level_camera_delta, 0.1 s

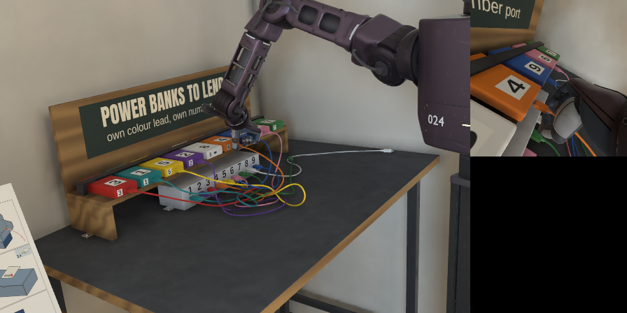R -16 387 1367, -18 96 23, 63 -8 78, 8, tips 14 25 90, 15 54 91, 5 37 60, -9 34 52, -18 33 48. Base. Camera 1322, -2 29 96, 100 9 0

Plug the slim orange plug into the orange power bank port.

R503499497496499502501t500501499i500500500m500500501r500500502l500500501
